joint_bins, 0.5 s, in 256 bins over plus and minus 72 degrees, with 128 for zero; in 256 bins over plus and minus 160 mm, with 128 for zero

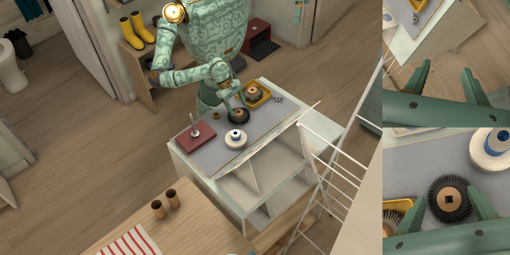R joints 56 47 -54 112 75 -97 -108, 540 -221 974, 50 9 -86, 18 -98 0, 68. L joints 97 76 -70 133 -107 90 -107, 396 237 1145, 33 -38 -87, -56 66 -50, 52. Torso joints 352. Base. Camera 1413 -801 2113, -61 23 -76, 52 84 -15

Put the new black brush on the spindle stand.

124 128 127 126 123 133 125 159 128 128 128 128 128 128 128 120 128 128 128 128
